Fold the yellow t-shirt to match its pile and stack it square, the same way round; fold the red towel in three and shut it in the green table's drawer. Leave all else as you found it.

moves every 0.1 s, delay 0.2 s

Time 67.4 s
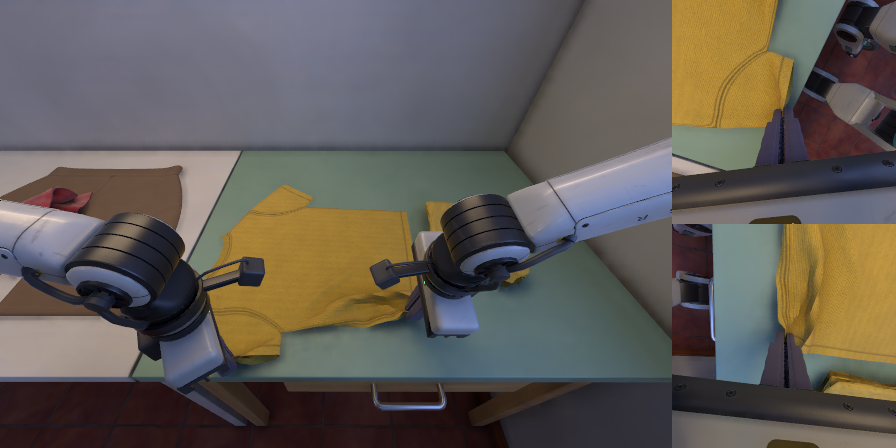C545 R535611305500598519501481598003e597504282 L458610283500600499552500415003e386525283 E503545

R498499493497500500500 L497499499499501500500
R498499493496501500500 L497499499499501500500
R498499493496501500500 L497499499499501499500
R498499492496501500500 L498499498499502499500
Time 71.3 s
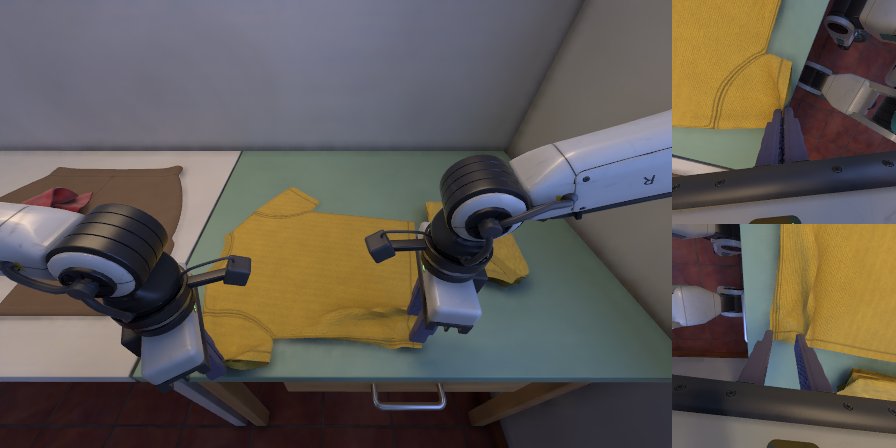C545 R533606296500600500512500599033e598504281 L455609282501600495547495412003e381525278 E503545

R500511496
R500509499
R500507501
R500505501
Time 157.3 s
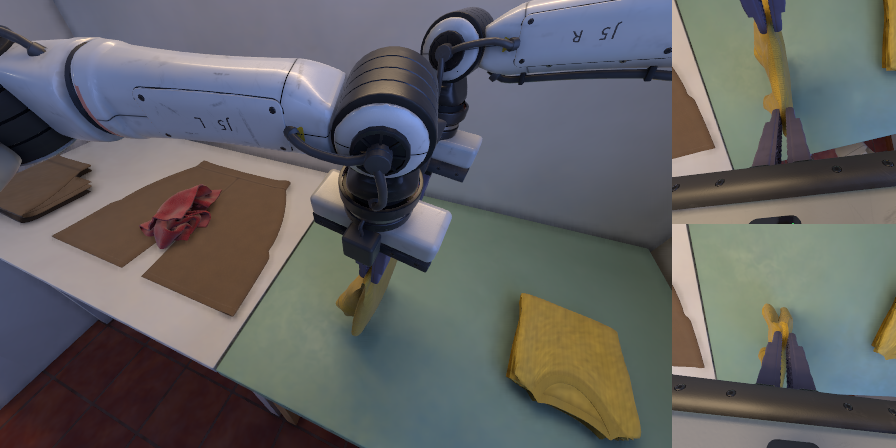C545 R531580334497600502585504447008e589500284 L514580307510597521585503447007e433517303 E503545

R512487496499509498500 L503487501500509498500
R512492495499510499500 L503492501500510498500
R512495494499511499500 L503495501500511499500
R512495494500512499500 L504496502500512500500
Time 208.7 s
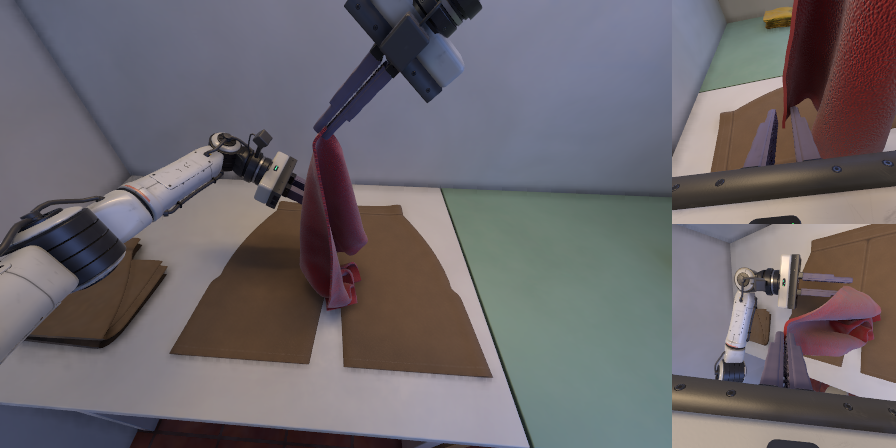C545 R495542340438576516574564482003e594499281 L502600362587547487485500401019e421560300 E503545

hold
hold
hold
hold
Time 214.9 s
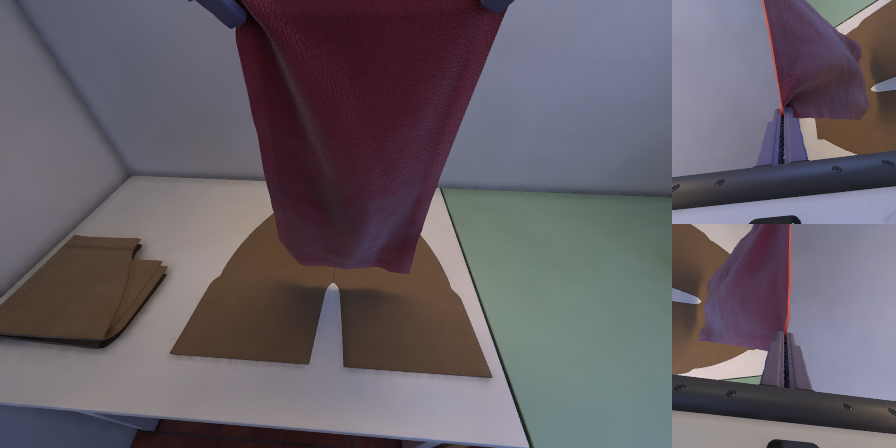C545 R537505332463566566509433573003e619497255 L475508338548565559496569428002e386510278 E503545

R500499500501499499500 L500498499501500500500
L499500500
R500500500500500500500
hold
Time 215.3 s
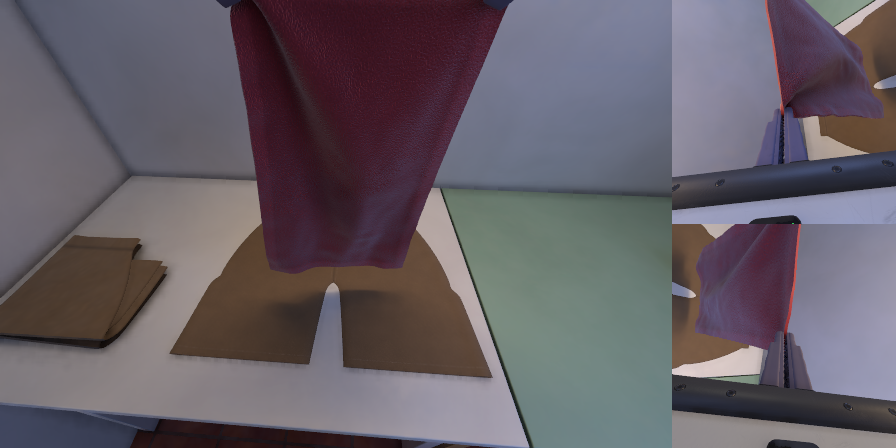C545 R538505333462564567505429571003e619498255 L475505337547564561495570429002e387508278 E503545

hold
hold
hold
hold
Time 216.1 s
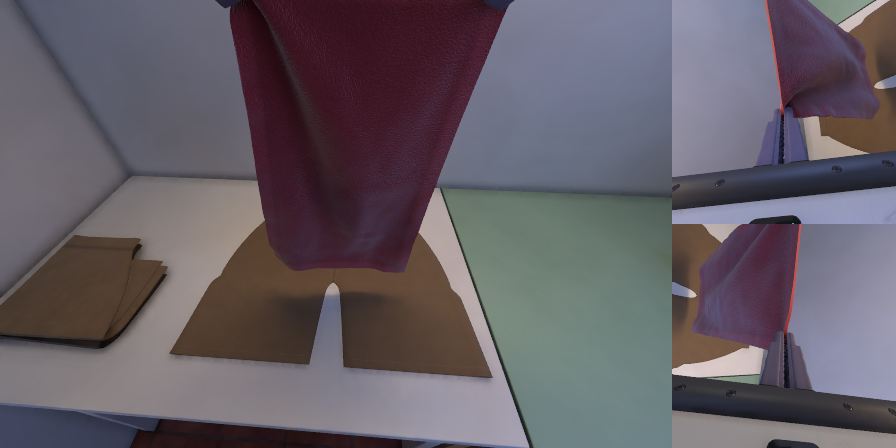C545 R538505333462564567505429571003e620498255 L475505337547564561495571429002e387508278 E503545

hold
hold
hold
hold
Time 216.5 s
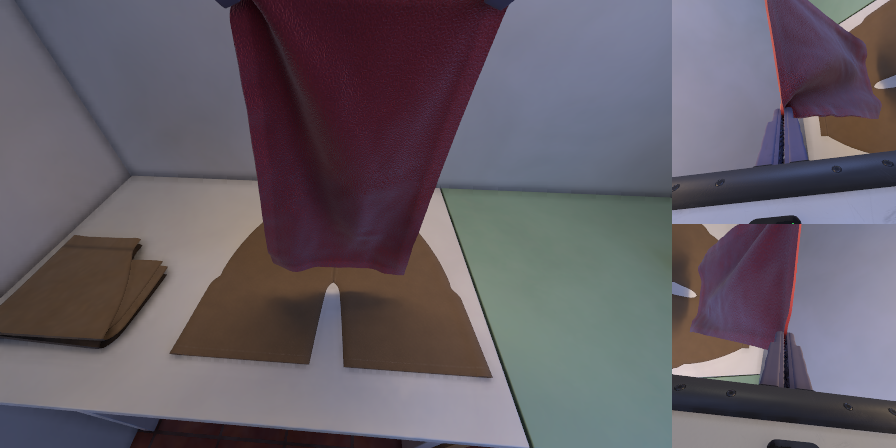C545 R538505333462564567505429571003e620498255 L475505337547564561495571429002e387508278 E503545

hold
hold
hold
hold
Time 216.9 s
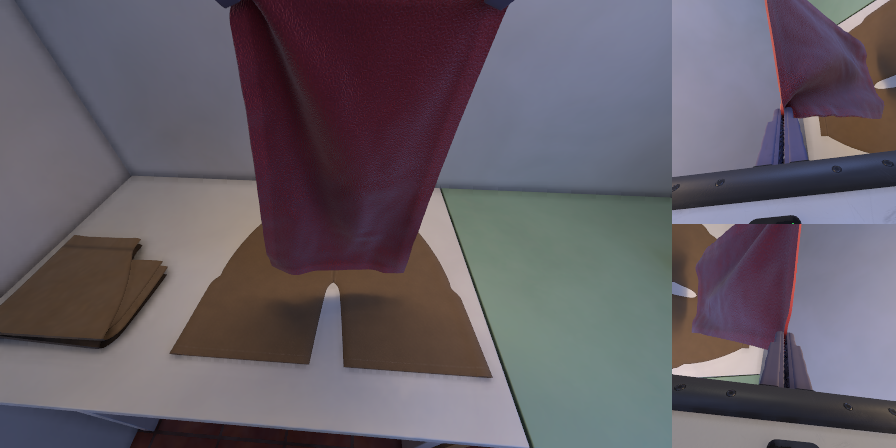C545 R538505333462564567505429571003e620498255 L475505337547564561495571429002e387508278 E503545

hold
hold
hold
hold
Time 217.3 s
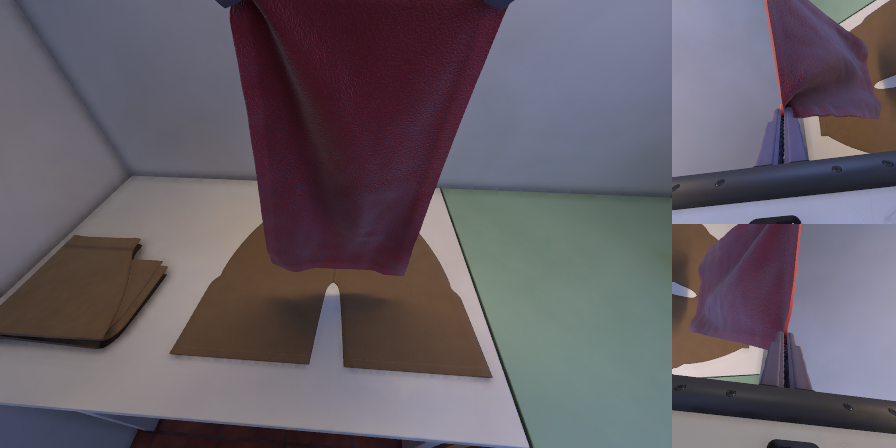C545 R538505333462564567505429571003e620498255 L475505337547564561495571429002e387508278 E503545

hold
hold
hold
hold
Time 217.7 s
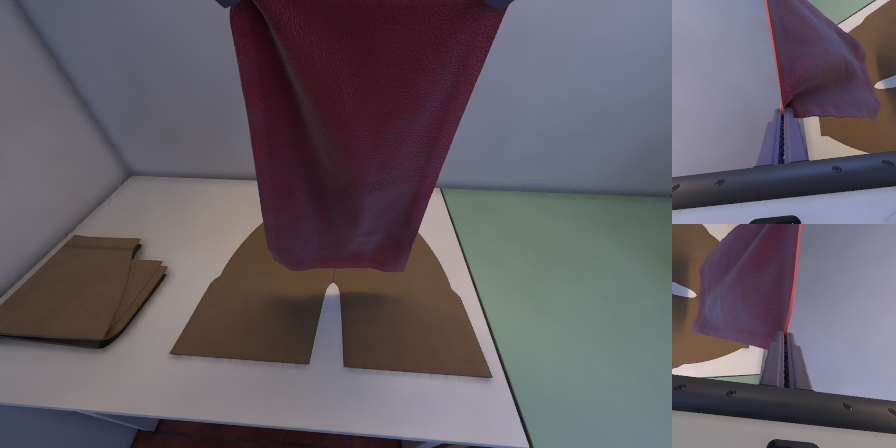C545 R538505333462564567505429571003e620498255 L475505337547564561495571429002e387508278 E503545

hold
hold
hold
hold
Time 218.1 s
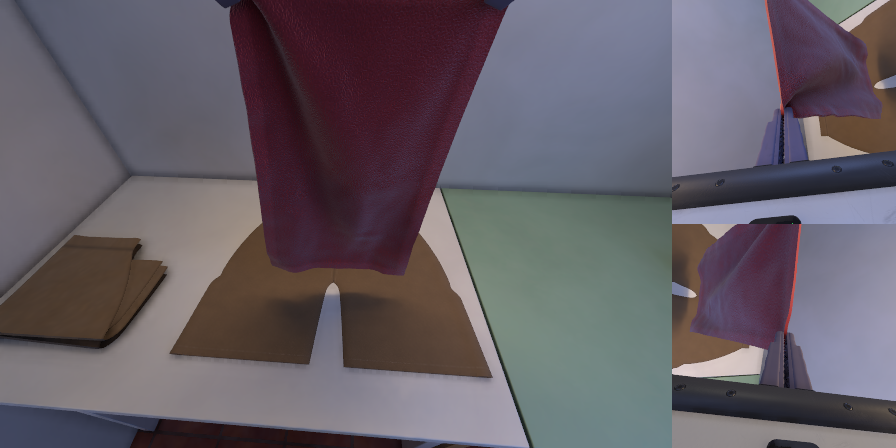C545 R538505333462564567505429571003e620498255 L475505337547564561495571429002e387508278 E503545

hold
B500500501
B499500505
B498500511
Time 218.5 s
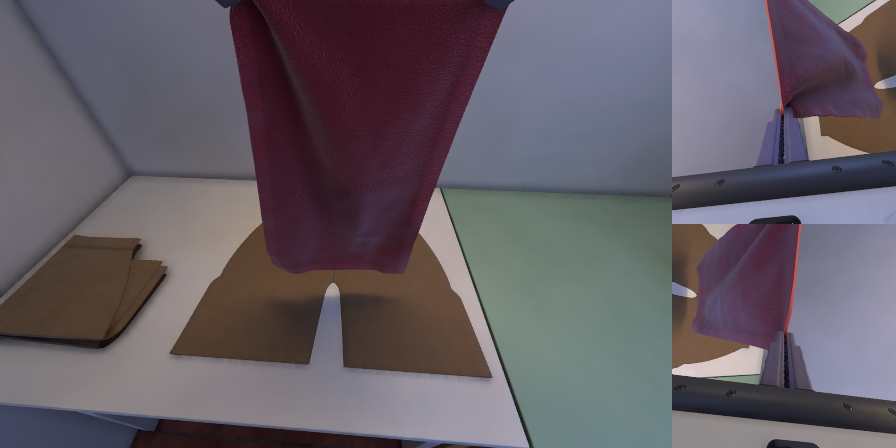C545 R538505333462564567505429571003e620498255 L475505337547564561495571429002e387508278 E503545

B497500518
B496500525
R499500500 B495500532
B495500539
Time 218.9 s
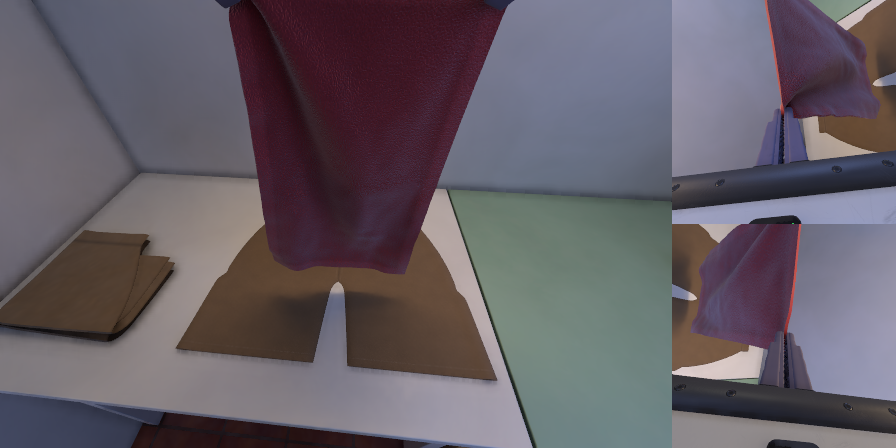C545 R538505333462564567505429571003e619498255 L475505337547564561495571429002e387508278 E503545

L499500500 B494500545
R499500500 L499500500 B492499550
B491499555
R500499499 B491500560
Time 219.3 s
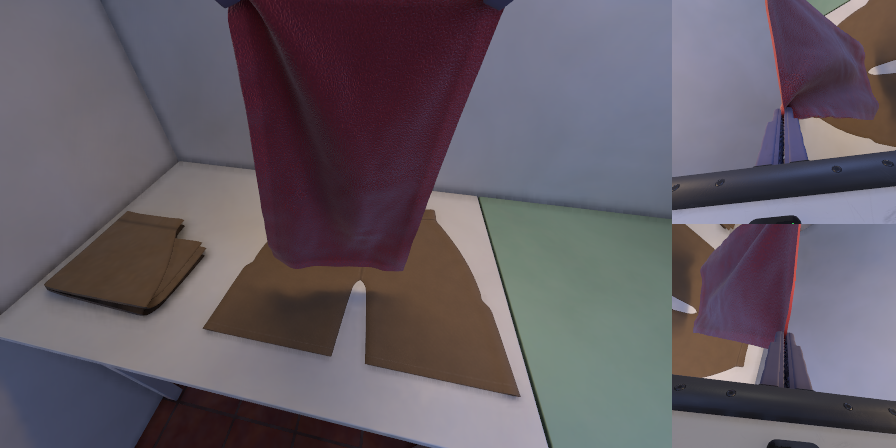C545 R538505333462564567505429571003e619498255 L475505337547564561495571429002e387508278 E503545

L499500500500499500500 B490500565
B490499569
B489499573
B489499575
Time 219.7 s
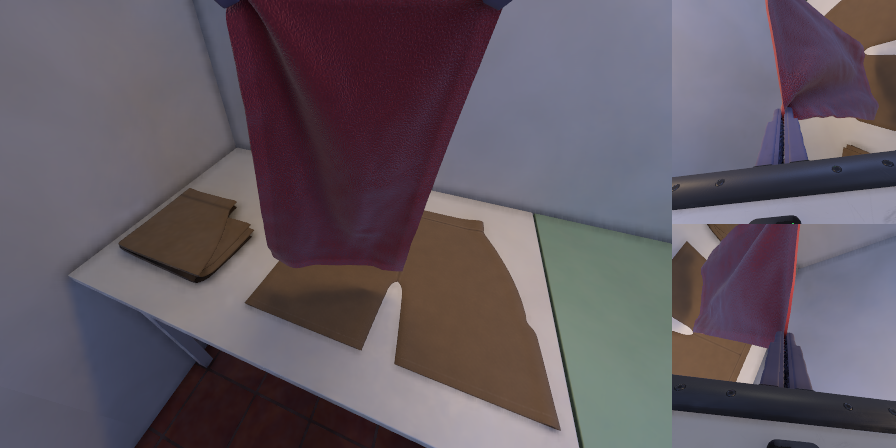C546 R537505333462564567505430571003e618498257 L475505337546564561495571429002e386508274 E503545

R499500500 B488499578
R499500500 B488499580
L500499499 B488499581
L500499499 B488499581
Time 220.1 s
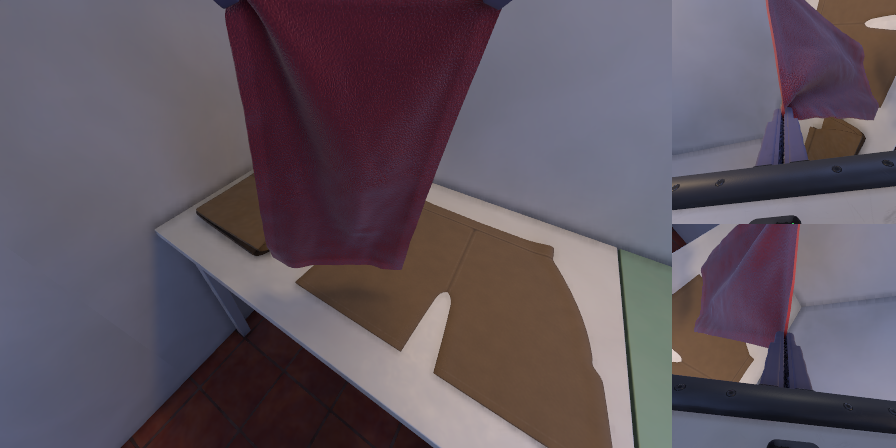C545 R537505333462564567505429571003e619498255 L475505337546564561495571429002e387508278 E503545

B488499582
B488499581
B488499580
B488499578
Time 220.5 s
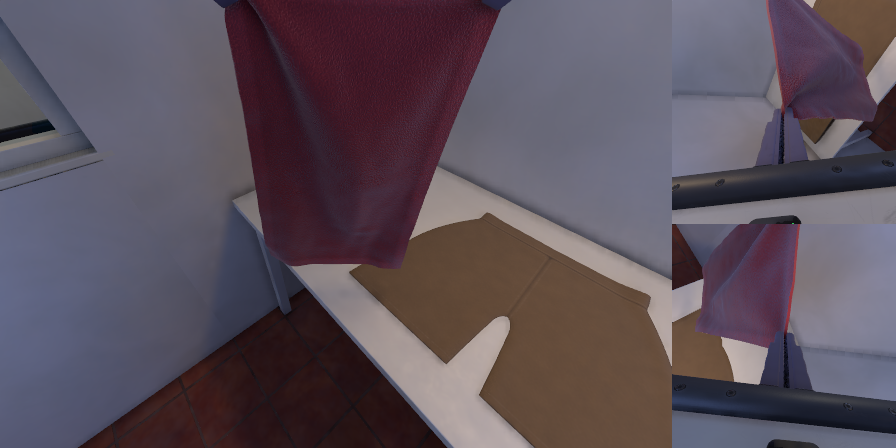C545 R537505333462564567505429571003e619498255 L475505337546564561495571429002e387508278 E503545

B488500576
B489500573
B490499569
B490499565
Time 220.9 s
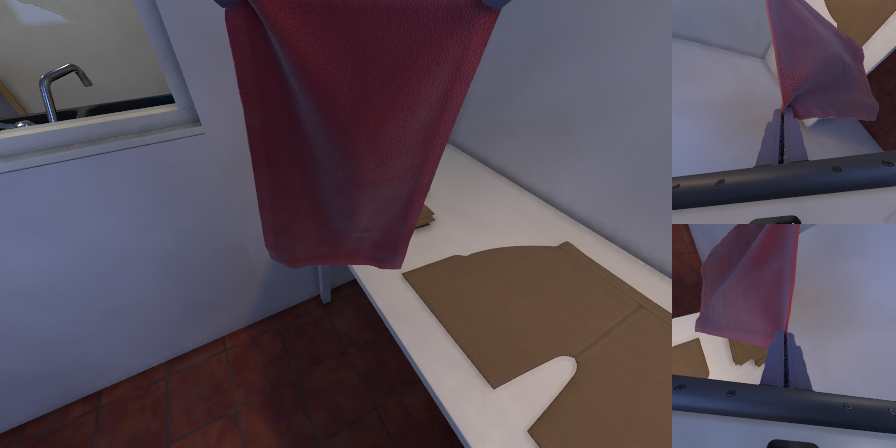C545 R537505333462564567505429571003e618498258 L475505337546564561495571429002e385508274 E503545

B491499561
B492500556
B492500551
R501500500 B493500545
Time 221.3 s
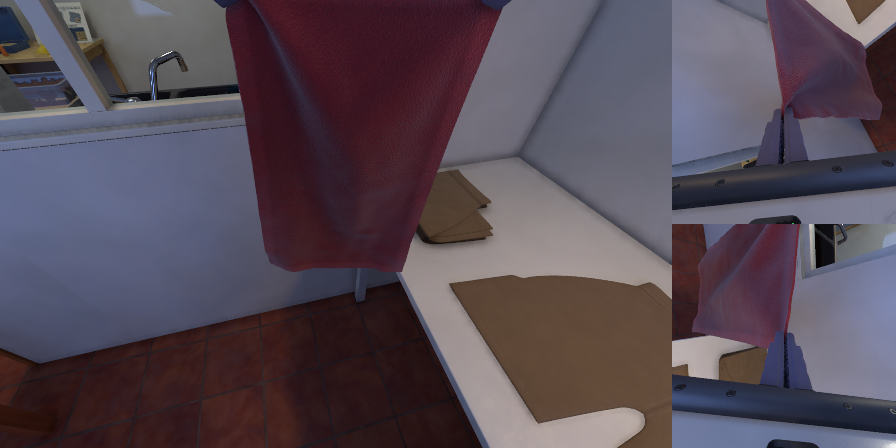C545 R537505333462564567505429571003e619498255 L475505337546564561495571429002e387508278 E503545

L501500500 B494500539
B495500533
B496500526
R501500500 B497500519
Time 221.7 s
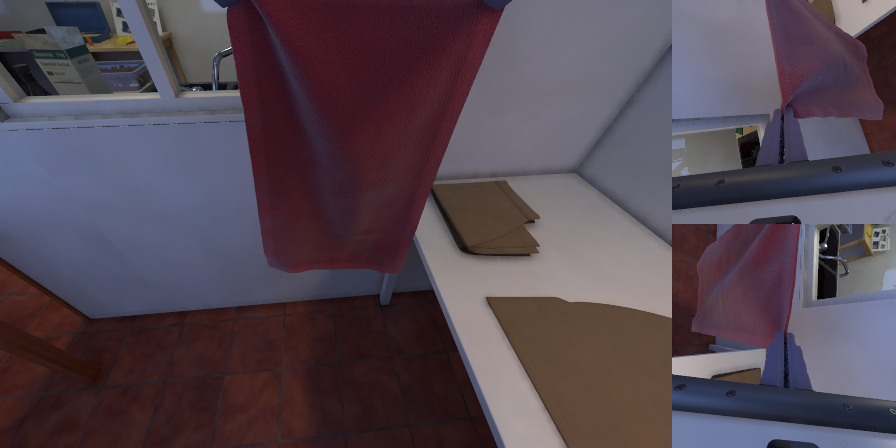C545 R537505333462564567505429571003e619498256 L475505337546564561495571429002e387508276 E503545

L501500500 B498500512
L502500500 B499499506
R501500500 B498500501
B492500499
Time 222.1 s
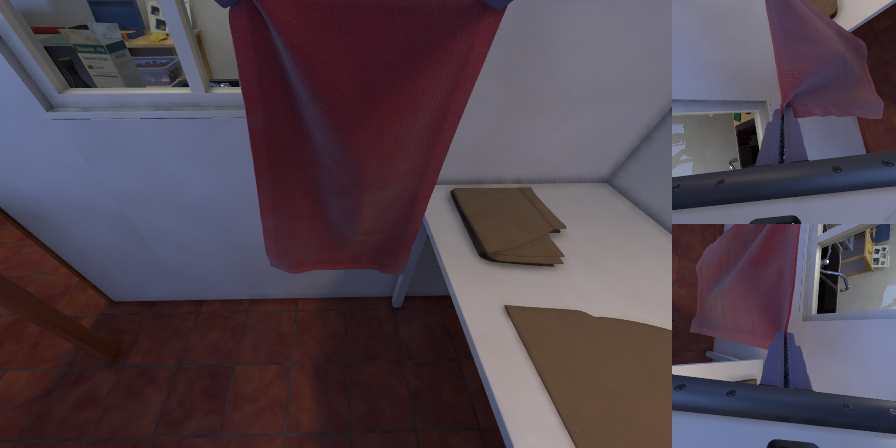C545 R538505333462564567505429571003e620498255 L475505337546564561496571429002e387508278 E503545

B484500499
B477500500
B470500500
B464500500
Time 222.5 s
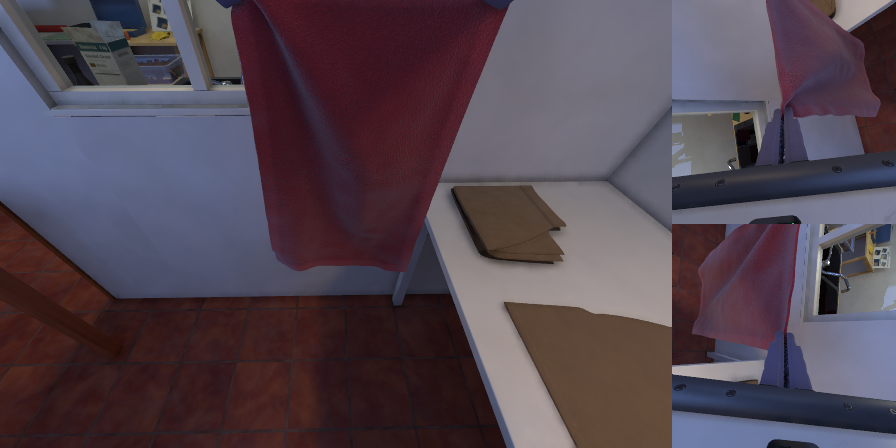C546 R538505333462564567505430571003e620498254 L475505337546564561495570429002e388508278 E503545

B458500500
B452500500
B447500499
B443500499
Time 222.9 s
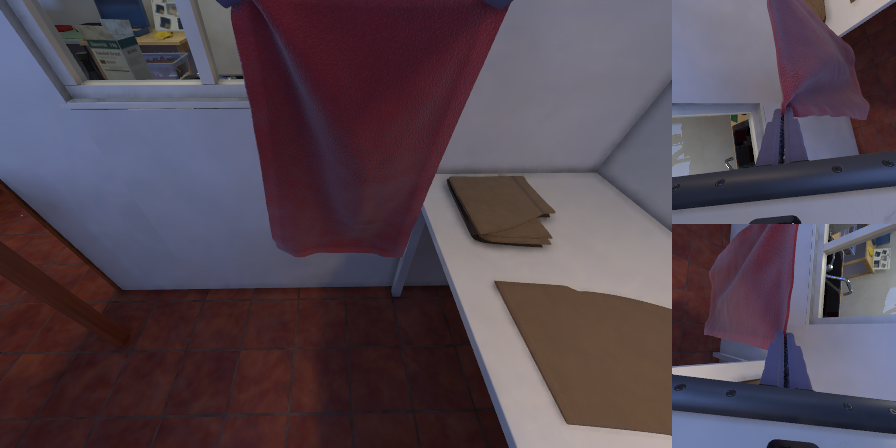C546 R538505333462564567505429571003e620498254 L475505337546564561495570429002e388508278 E503545

B440500499
B437500500
B434500500
B431500499
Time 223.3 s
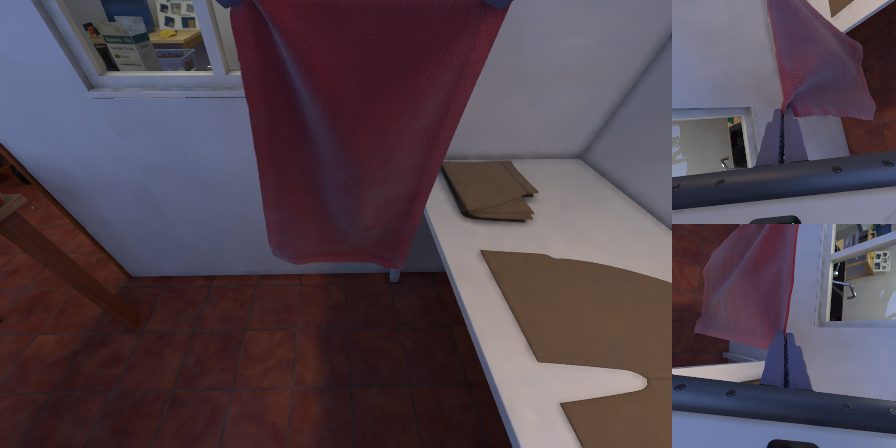C546 R538505333462564567505429571003e619498251 L475505337546564561495571429002e387508274 E503545

B430500499
B430500499
B430500499
B431500499
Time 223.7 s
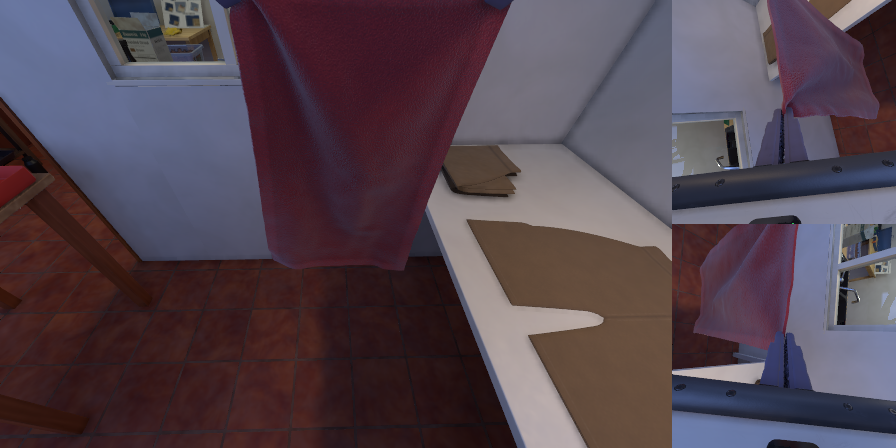C545 R538505333462564567505429571003e620498255 L475505337546564561495571429002e388508278 E503545

B432500500
B435500500
B438500499
B442500499
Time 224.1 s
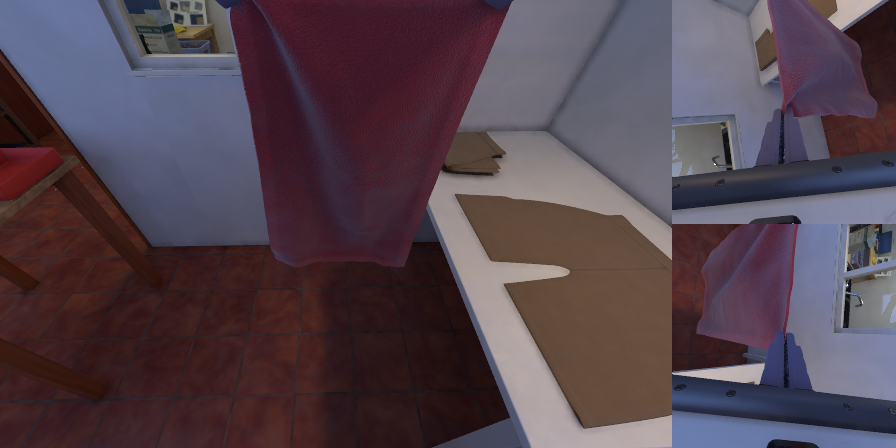C545 R538505333462564567505429571003e620498255 L475505337546564561495571429002e388508278 E503545

L500500501 B446500499
B451500500
B456500500
B462500500
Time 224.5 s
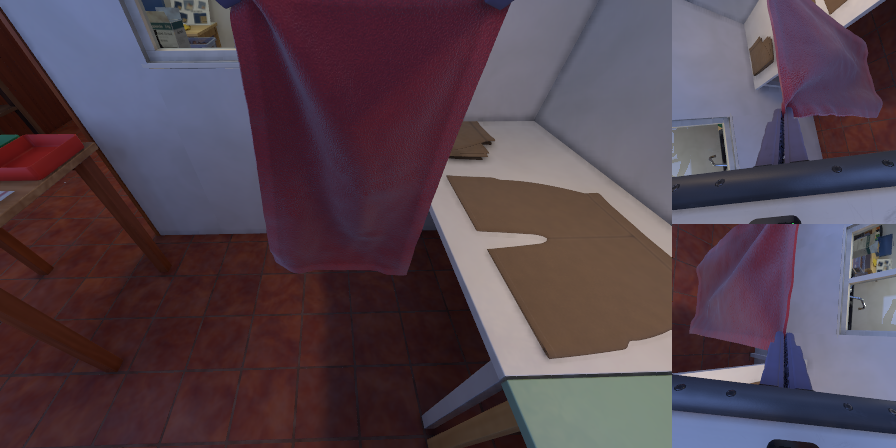C545 R538505333462564567505429571003e620498255 L475505337546564561495571429002e387508278 E503545

B468500499
B474500499
B481500500
B488500500
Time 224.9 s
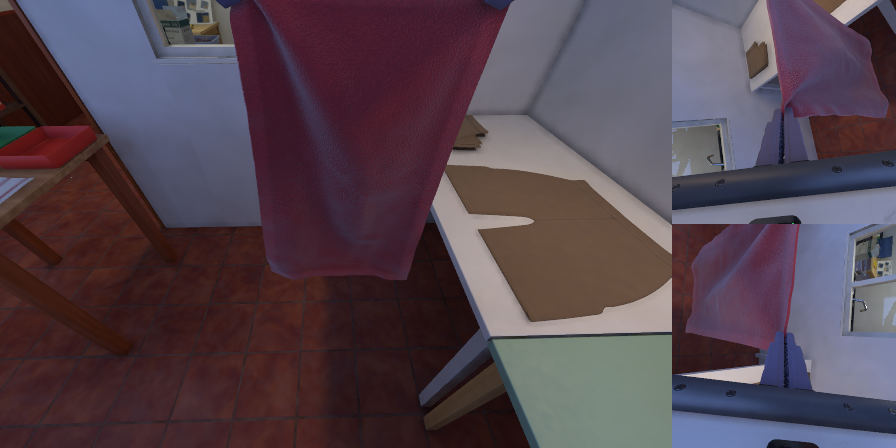C545 R538505333462564567505429571003e620498253 L475505337546564561495571429002e387508277 E503545

hold
B500500497
B502500491
B504500484
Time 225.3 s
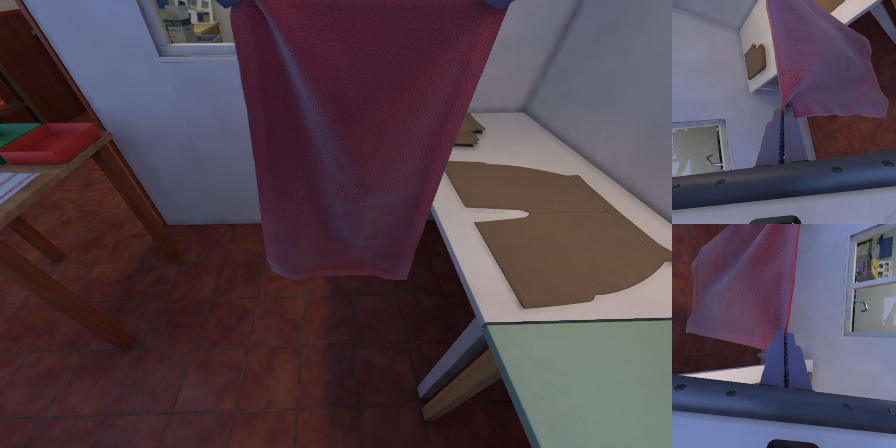C545 R538505333462564567505429570003e620498255 L475505337546564561495571429002e388508278 E503545

B505500478
R501500500 B506500471
L501500500500501500500 B507500464
B509500458
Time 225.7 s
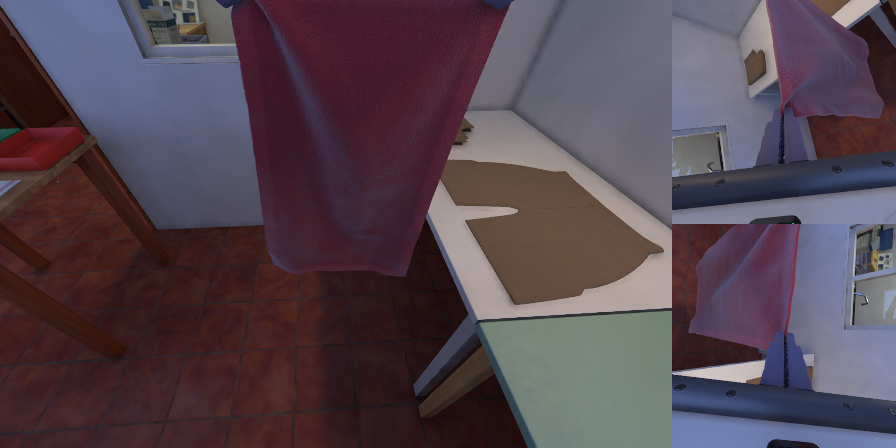C545 R538505333462564567505429571003e620498255 L475505337546564561495571429002e388508278 E503545

B510499453
B511499447
R501500500 B512499442
L501500500 B513500437
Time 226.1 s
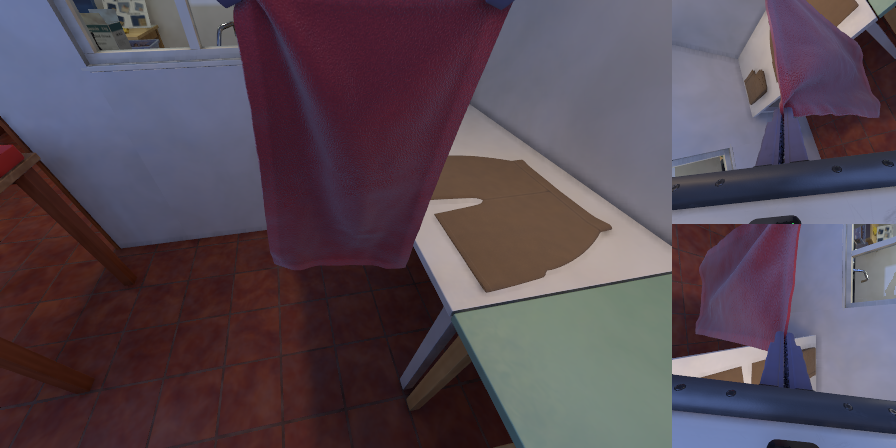C545 R538505332462564567505429571003e620498254 L476505337547564561495571429002e388508278 E503545

R501500500 B514499433
B515499429
B516499426
B516499423
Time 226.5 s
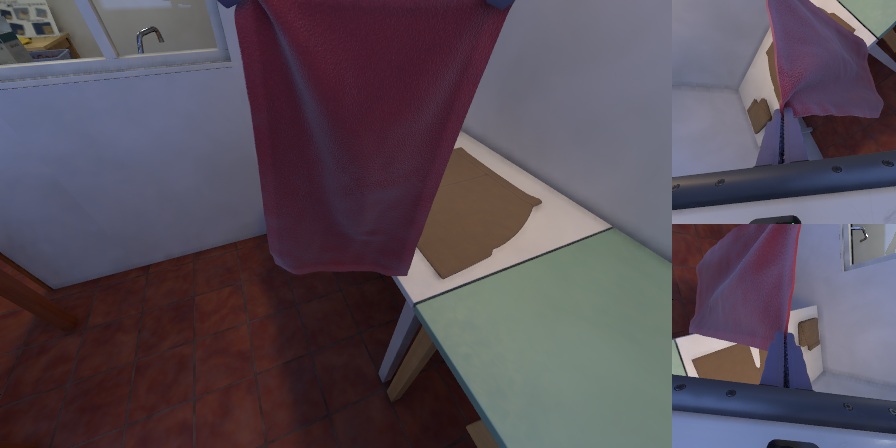C545 R538505332462564567504429571003e620499254 L476505337547564561495571429002e388508278 E503545

R500500499500501500500 B517499421
B517499420
B517499419
B517498418
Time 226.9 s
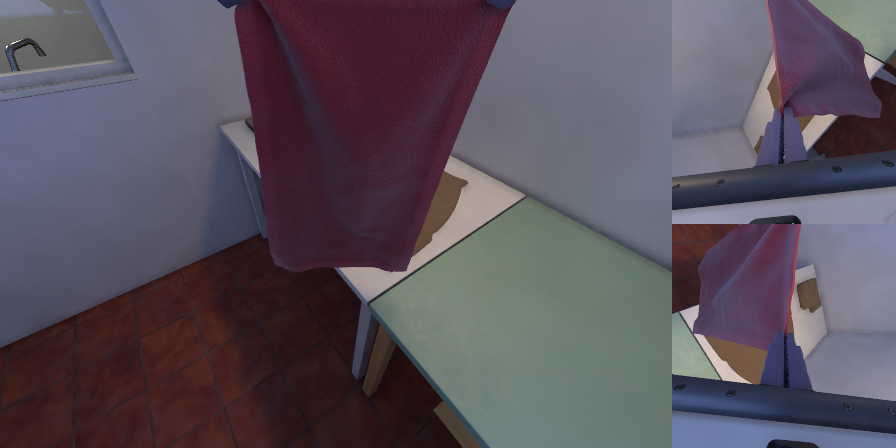C545 R538505332463564567505429571003e621499251 L476505337547564561495571429002e390508283 E503545

B518498418
B518499419
B517499420
B516499422
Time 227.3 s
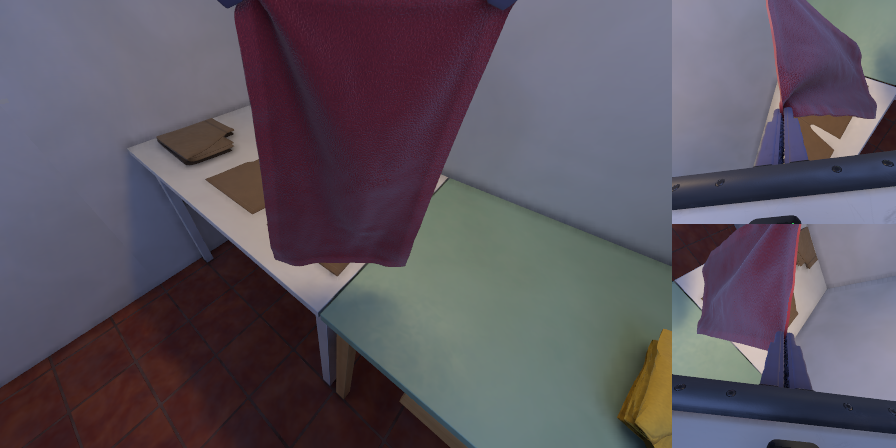C545 R538505332463564567505429571003e621499251 L476505337547564561495571429002e390508283 E503545

B516499424
B516499427
B515499430
B514499434
